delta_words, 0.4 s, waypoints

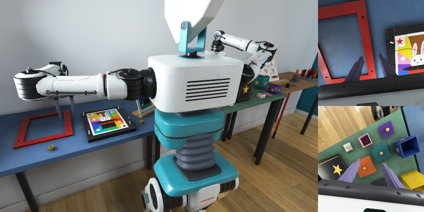R 378 294 1171, 0 100 0, -99 0 10, 74. L -481 449 820, 1 100 0, 88 -1 47, 52. Base. Camera 1323, 1 42 91, 100 -3 0

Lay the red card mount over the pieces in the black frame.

R right 0 L left 8 down 18 near 2 tipleft 1
